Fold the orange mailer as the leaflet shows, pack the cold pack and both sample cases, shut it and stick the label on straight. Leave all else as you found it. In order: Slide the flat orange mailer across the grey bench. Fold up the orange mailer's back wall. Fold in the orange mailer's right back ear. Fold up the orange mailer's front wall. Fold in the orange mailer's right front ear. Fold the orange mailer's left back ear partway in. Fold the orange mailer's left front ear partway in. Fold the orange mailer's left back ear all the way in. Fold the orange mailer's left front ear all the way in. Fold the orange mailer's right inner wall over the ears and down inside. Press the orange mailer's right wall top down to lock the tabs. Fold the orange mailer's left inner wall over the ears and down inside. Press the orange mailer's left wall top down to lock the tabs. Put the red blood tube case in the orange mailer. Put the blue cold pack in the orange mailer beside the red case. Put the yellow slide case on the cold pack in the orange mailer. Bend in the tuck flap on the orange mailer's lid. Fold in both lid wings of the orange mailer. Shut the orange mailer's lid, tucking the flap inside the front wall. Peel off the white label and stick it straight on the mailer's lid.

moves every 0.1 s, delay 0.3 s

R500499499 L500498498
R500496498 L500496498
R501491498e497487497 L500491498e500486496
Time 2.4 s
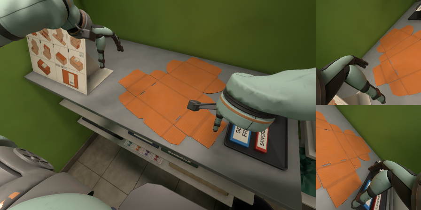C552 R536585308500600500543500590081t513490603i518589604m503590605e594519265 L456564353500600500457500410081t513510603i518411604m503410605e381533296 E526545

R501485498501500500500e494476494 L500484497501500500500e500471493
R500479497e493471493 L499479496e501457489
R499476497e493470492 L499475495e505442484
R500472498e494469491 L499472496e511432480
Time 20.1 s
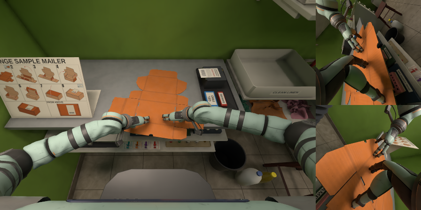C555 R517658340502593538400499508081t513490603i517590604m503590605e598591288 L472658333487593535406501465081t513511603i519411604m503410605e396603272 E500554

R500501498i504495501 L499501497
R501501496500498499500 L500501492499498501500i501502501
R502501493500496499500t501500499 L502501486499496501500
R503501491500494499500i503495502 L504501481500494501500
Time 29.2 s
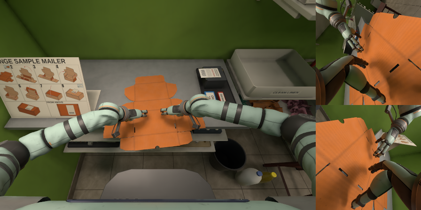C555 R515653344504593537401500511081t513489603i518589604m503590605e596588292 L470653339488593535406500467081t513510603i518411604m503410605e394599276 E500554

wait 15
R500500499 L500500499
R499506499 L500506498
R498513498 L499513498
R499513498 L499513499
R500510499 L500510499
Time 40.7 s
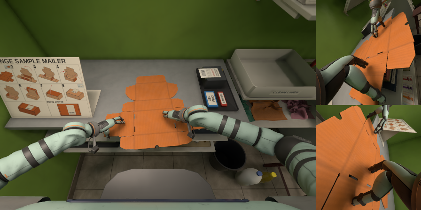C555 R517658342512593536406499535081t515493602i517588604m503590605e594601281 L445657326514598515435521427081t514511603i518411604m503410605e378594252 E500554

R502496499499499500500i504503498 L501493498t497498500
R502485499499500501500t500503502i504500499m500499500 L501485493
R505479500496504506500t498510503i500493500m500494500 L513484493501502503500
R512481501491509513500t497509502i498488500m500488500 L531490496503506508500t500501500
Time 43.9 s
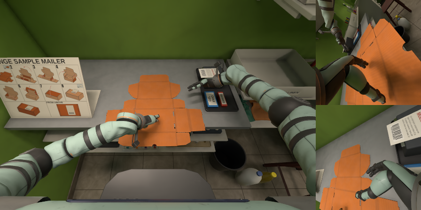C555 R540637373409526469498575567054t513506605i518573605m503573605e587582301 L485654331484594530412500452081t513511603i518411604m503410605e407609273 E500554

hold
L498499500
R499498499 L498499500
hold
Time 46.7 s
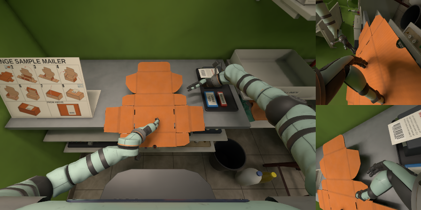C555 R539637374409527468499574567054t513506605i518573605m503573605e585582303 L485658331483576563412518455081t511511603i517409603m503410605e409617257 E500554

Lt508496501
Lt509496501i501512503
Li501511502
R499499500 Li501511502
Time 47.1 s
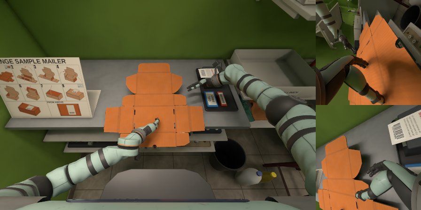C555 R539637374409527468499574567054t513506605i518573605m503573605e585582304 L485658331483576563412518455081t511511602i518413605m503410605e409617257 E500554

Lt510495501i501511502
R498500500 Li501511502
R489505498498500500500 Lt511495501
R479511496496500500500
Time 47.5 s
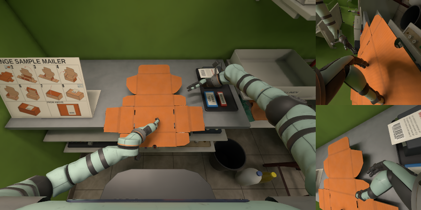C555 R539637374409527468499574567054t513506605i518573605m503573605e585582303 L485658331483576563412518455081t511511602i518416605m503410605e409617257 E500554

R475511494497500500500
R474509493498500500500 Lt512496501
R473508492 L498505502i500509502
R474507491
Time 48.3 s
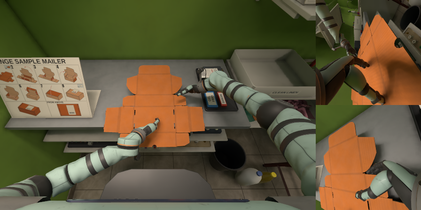C555 R522644369409526467499577564055t513506605i518573605m504574605e580586303 L485658331483576563412517456081t511512602i518419606m503410605e409617257 E500554

R499498498509500500500 L498506504492499500500
R501498497510500500500 L498506504491499500500i502506501
R501498496510500501500 L498507505490499500500t508497500i502506501
R500499497509500501500 L498507505490499501500i503505501
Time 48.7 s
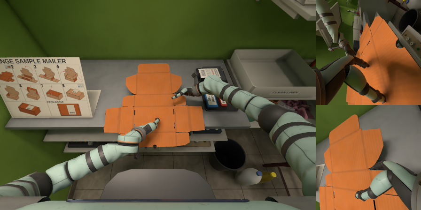C555 R517645367409528469499573568055t513506605i518574605m504573605e582588301 L485657331484579559412516455081t514510603i517418606m503410605e409616260 E500554

R500501497509500500500i500497501 L498508505491498502500
R500503497510500500500 L498509505490498502500t502498500
R500504497510500501500i500495501 L498509505490499503500t500498500i504504501
R500505496509500501500i500493500 L497510505490499504500t498499501
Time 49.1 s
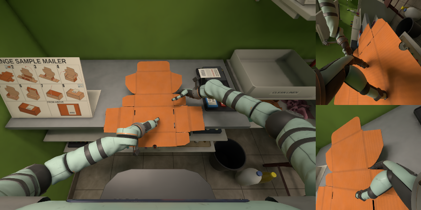C555 R517645365409532474499561579056t513506605i518576605m504573605e587590297 L485657331486587548412511454081t521508603i516419606m503410605e407614265 E500554

R500505496509500500500i500492500 L497510505489499504500t494501501
R499505495510500500500i500491500 L498511504490498504500t493502501i505503501
R499502493513500501500 L498511503496498506500t492502500i506503500
R500498491517500501500i500492501 L498510501503499508500t495502499i506502500
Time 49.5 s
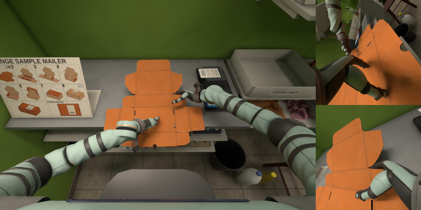C555 R517647364409536479499548588057t513506605i518577605m504573605e590594293 L486657331487592537412507453079t521507603i515419606m503410605e407612269 E500554

R500497490518500500500i500492501 L498510500508499510500t496502499
R499498490518500500500 L499509499511499512500t499502499i505504501
R499499490518499501500i500493500 L499509499512499512500t500501500i505505502
R499499491518499501500i501493500 L499509500512499512500
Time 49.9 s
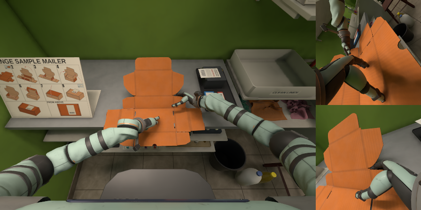C555 R517648361409539487499528596056t513506605i517574605m504573605e591599285 L485657332484591538412504452081t513509603i517419606m503410605e408612271 E500554

R499499491519500501500 L498509500512499512500i505506501
R499500490518500501500 L498509500512499512500i506503500
R500500486513500500500i501495500 L498509500512499511500i506503500
R500498482509500500500 L497509501512499511500
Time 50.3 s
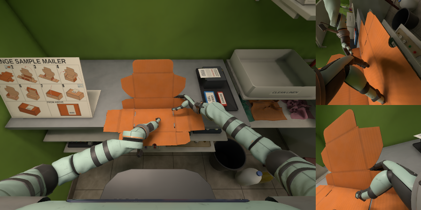C555 R517647357409541498498501600054t513506605i517572606m504573605e589609274 L486657331473578556412503452081t512511603i517419606m503410605e411616265 E500554

R499498481 L498508501509499510500
R499500482i501496500 L498507501506499508500i507506501
R500502484 L498506501503499506500i507507502
R499503485 L497506501
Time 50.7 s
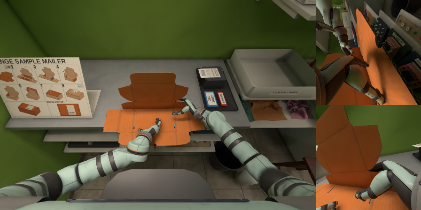C555 R517647351409540505498483599054t513506605i517572606m504573605e584616262 L486658331464561570412503453081t512511603i516417605m503410605e414619260 E500554

R499504487i501497500 Li507508502
R499506489500500500500m500497500 Li508508502
R499506490i500499500m500496500 Li508509502
R499505492m500495500
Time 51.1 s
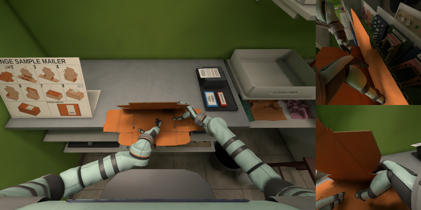C555 R517648344409540506498483598055t513506605i518571606m503576605e585618255 L486658331462556574412503453081t512511603i516417606m503410605e416619259 E500554

R499505494i499502500m500494500
Ri499503500m500492500 Li509508501
R499502498m500490499
R499502499i499502500m499489499
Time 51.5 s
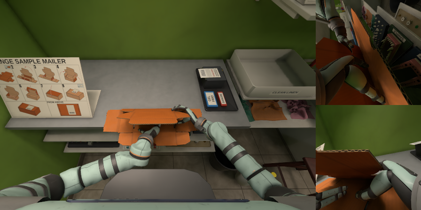C555 R517650341409540506499482598056t513506605i519570606m504578606e585619251 L486658331462556574412503453081t512511603i516418606m503410605e416619259 E500554

R499499503m499488499 Li509509502
R499495507m499487499 Li509510502
R499492512m499488499
R499492517e504495518 L497506501497499503500i510508501
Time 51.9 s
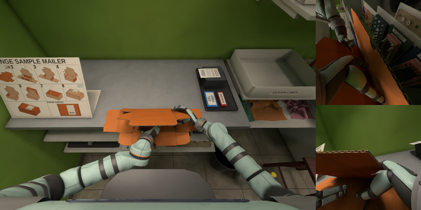C555 R517650340409540506499482598057t513506605i518573606m504578605e584619250 L486658331462556574412503453081t512511603i516418606m503410605e416619259 E500554

R499494521m500495499e500495520 L497506502494499501500
R499497522e495496520 L496504502491499499500
R499501526497500500500m500500499e493495524 L495496503488500498500i510509502
R499504528494500500500t500501500i500499500m500498500e494492529 L496489504485500497500i509510502
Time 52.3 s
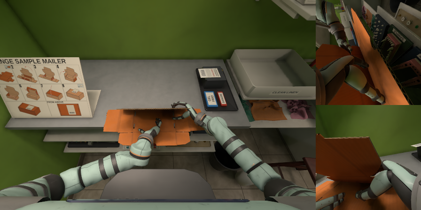C555 R517647346409540506498482598052t513506605i517573606m503567605e585617256 L486658331462556573412503452081t512511603i516418606m503410605e416619259 E500554

R501503523490500500500t500503500i500497500m500501501e502488529 L496489507484502496500
R505502515487500499500 L496491510485504495500i502505500
R515503507488501499500t500503500i500497500m500502501 L497493512486504494500i496490498
R525504501490501499500t500499500i500501500 L497495513486505494500i494485497e488481530
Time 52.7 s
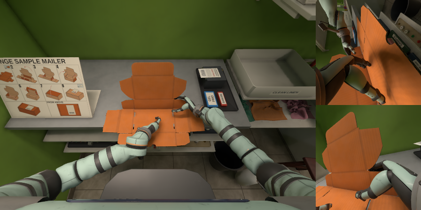C555 R517648357408540502498489599051t513506605i517573606m503566604e583615266 L485655332467571562412501452081t512511603i525424607m503410605e414618261 E500554

R530506500491500500500t500508499i500495499m500498499 L496497514486505495500
R528505501491500500500t500501500i501498500m500501500 L496497515486505494500i495494498
R516502500t500506500i500496500m500498500 L496497515486505494500
R505500499t500499500i501500500m500501501 L496497515486505494500
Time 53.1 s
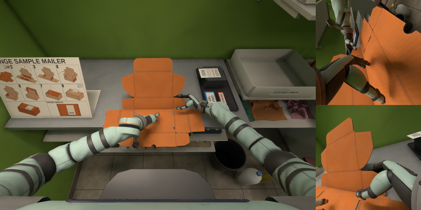C555 R525650360409540496499507600048t513508605i517571606m503567605e588609273 L484654337477585547409499459081t512511603i522415605m503410605e409611271 E500554

Rm500501500 L495497515485505494500
Ri500501500 L495498513486505494500
L498497508492503496500
hold
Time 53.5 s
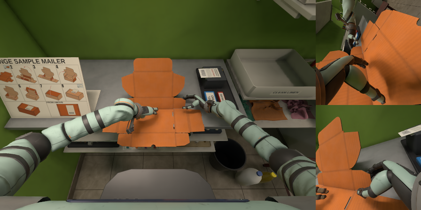C555 R531652360409540494499513599042t513512605i518567605m503567605e591607274 L482653343488595529406498466081t512511603i518411604m503410605e405601283 E500554

L500499498
hold
hold
hold
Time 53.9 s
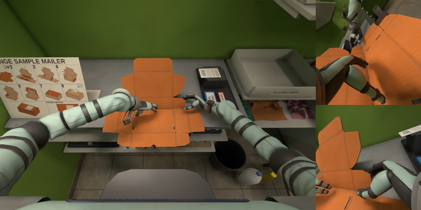C555 R531652360409540494499513599044t513511605i518568605m503568605e591607273 L482653346493598520405500470081t512511603i518411604m503410605e405595290 E500554

hold
L500499498
hold
hold
hold
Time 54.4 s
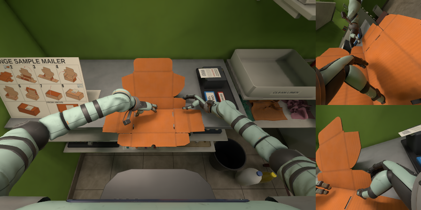C555 R531652360409540494499513599044t513511605i518568605m503568605e591607274 L482653346493598520405500470081t512511603i518411604m503410605e405595290 E500554

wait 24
R499500499496500500500 L498506498
R498501499493500500500 L497514497
R498499497494500500500 L498515497
R499497493 L499512498
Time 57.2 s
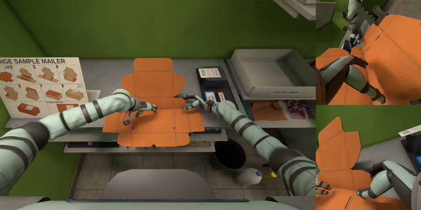C555 R531652360409540493499514599044t513511605i518568605m503568605e591607274 L482654346493598520405500470081t512511603i518411604m503410605e405596290 E500554

R500493485503500500500 L499509498
R499489478508500500500 Lt501500500
R495488477510500500500i500499500
R489489479511500500500 Li502500500m502500501
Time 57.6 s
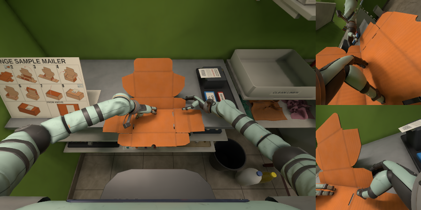C555 R530652359409539490499521598044t513511605i518568605m503568605e593605275 L481658346495598520405501470081t512511603i517411604m503410605e405598288 E500554

R483490482509501500500 Lt503499500
R477492487505503499500i500497500
R475495494501505497500e514480520 Lt503499501i502500500m502499501
R470491495500504499500i501497500e492504502 Li502501500m503499501
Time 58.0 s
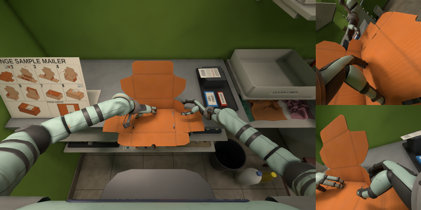C555 R527647349409541498500505600045t513511605i517569605m503568605e598608265 L481658346495598521405502470081t511511603i517411604m502411605e405598289 E500554

R475493500499507499500e456540467 Lt504498501i503502501
R482501509496513495500 Li502503501
R485505514494513493500 Li502504501m502499501
R484507517493510493500i500501500 Li501507502
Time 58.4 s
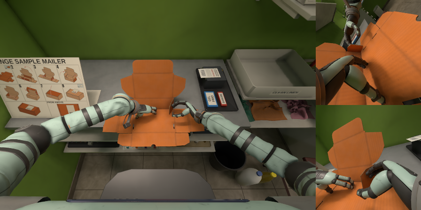C555 R515645345410543504506502600044t513511605i518566605m503568605e598607265 L481658346495598521405502470081t512512603i518411604m503411605e405598288 E500554

R485509518494507494500 Li501509503
R488511516496503495500 Lt504498500i501511503
R493508511497501496500i500501500 Lm503499501
R498503505 Lt504496500
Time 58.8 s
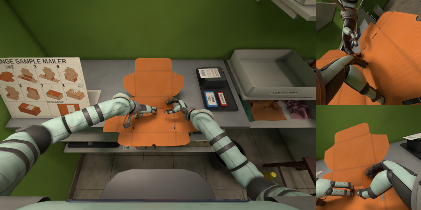C555 R508647352416552515523509597043t513511605i518566605m503568605e575621257 L482658347495598521405502470081t512511603i518411604m503411605e406598289 E500554

Lt506496501i501512502m503498501
Lt506494502i501512503
R505496496501498502500 Lt506493503i500513503
R514489489504494505500m500501501 Lt505492502i500514503
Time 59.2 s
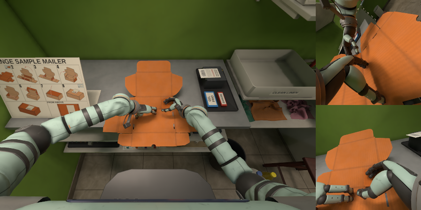C555 R506650356418556515525511596044t513511605i518567605m503567605e568621260 L482658346496598521405502470081t513511602i518412604m503411605e406598289 E500554

R524486486506490507500 Lt504491502i500513502m503497500
R530489488507487508500 Lt504493501
R537493490506487508500t500501500i500499500m500499500e568460520
R544496491503490506500t500508499i499495499m500497499e545474502 Lt504496501i501513503m502498500
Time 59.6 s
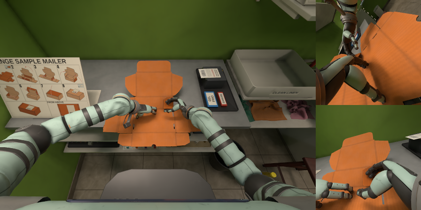C555 R510647352415551512519508598044t513511605i518567605m503568605e574620259 L482658347496598521405502470081t513510603i518414605m504411606e406598289 E500554

R543494485502494504500t500502500i500498500e524492479 Lt503498500i501513503
R537490474502496503500t500506500i500496500m500497500
R531489470502498501500t501514498i500491499m500494499 Li502511502m500501499
R524491470504498499500t500502500i500498500m500499500 L498510499m499501499
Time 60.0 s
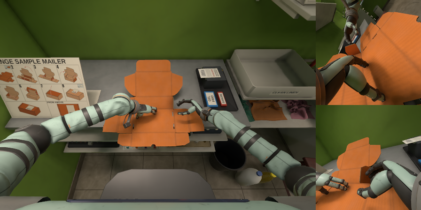C555 R526644347409542501502502600038t513515604i518564605m503567605e598608263 L481658346495598520405502470081t514509603i517415605m506409606e405598289 E500554

R514494474507498496500t499496500i500502500 Lm498502499
R503496479510498494500t499492501m500501501 Lm498501500
R494497482512497493500
R488499484514497491500
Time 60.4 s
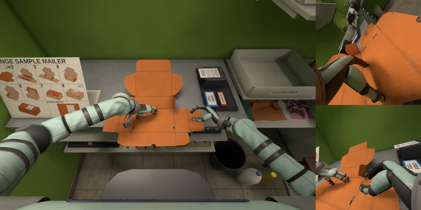C555 R538640336409542500499498600025t514523604i518559605m503562605e606606248 L482658347495598521405502470081t513509603i517416605m506409605e405598289 E500554

R486500485515497491500
R486500484515497491500 Li503511502
R486499484514497490500 Lt503497500
R486499485514497490500
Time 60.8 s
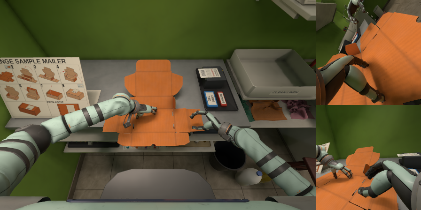C555 R536640326416553507493477597035t513515605i518563605m503563606e605608238 L482658347495598520405502470081t513509603i516416605m504410605e405598289 E500554

R486500485515497491500 Li504511502
R486500485515497491500
R486500485515497490500
R486500484515497491500
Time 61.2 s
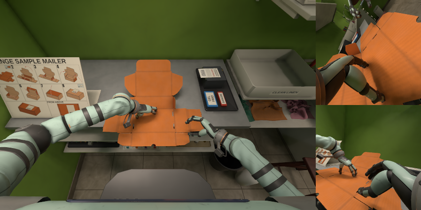C555 R530640319424563517484457589036t513515605i518563605m503563606e601610229 L482658347495598520405502470081t513509602i517415605m504410605e405598289 E500554

R486500484515497491500
R486500485515498490500 Li504511502
R486500485515498490500
R486500484515497491500
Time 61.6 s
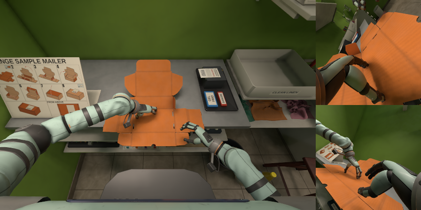C555 R525641312432568529473440576036t513515605i518563605m503563606e593613220 L482658347495598520405502470081t514509602i517415605m504410605e406598289 E500554

R486502485514497491500 Lt502498500
R486504486514497491500
R484511489511498492500
R481522493507499495500
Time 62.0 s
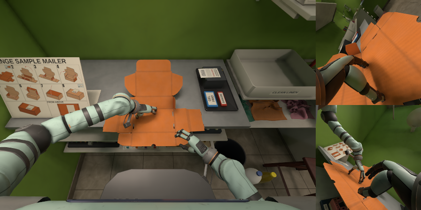C555 R519641305441568543461429559036t513515605i518563605m503563606e583615210 L482658347495598520405502469081t514509602i517415605m504410605e406598289 E500554

R478532497504499498500e472507502
R477538500501499499500e481508511
R482531501e490507512 Li505512502
R492514501e497503506
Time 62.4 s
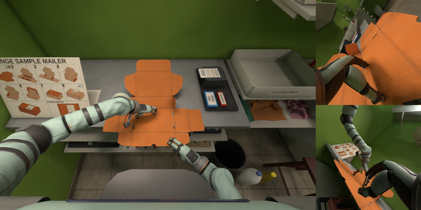C555 R511649300447566552453425547036t513515605i518563605m503563606e570616203 L482658347495598521405502469081t513509602i517415605m504410605e406598289 E500554

Re501500502
Lt501498500
hold
hold
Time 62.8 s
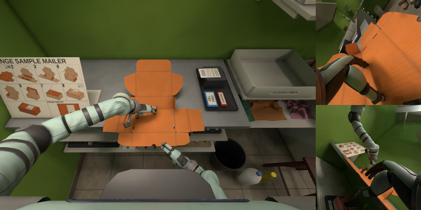C555 R505659300447566552453425546036t513515605i518563605m503563606e564618207 L482658347495598520405502469081t514509602i518415605m504410605e406598289 E500554

Lt501497501
R501500502
R501500503 Lt500497501
Li504512503
hold
Li504511502
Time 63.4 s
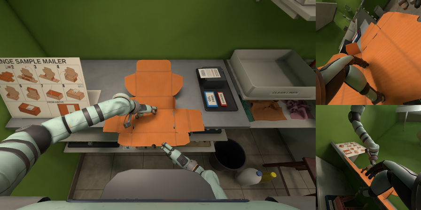C555 R505659300447567552452426547036t513515605i518563605m503563606e564618207 L482658347496598521405502469081t514509602i518415605m504410605e406598289 E500554

hold
hold
hold
hold
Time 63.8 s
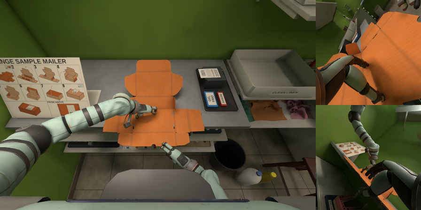C555 R505659301447567552452426547036t513515605i518563605m503563606e565618207 L482658347495598520405502469081t514508602i518415606m504410605e406598289 E500554

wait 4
R500500512e508505512
R500500523e514508524
R501499525
R501497523
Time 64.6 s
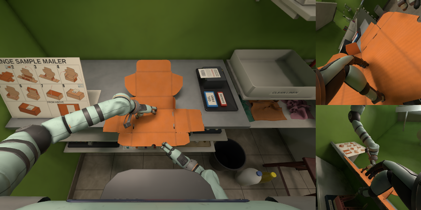C555 R505659301447567552452425547036t513515605i518563605m503563606e565618207 L482658347495598521405502469081t513508602i518415605m504410605e406598289 E500554

R500489515499502499500 Li504512502
R499479508497505498500
R498474509497506497500
R498473513497507497500t499503500e564488555
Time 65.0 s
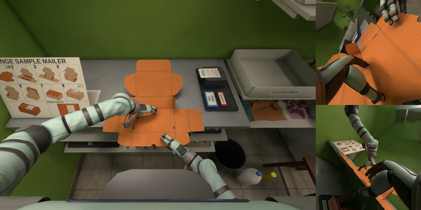C555 R505658311447567552452426547036t513515605i518563605m503563606e569621217 L482658347495598520405502469081t513509602i518415605m504410605e406598289 E500554

R500476516497508498500t499505500e561482570
R502482519496508497500t499507499e535484559
R500485522495507496500t498508499e514490544 Li504511502
R499489524495507496500t497509499e503494536
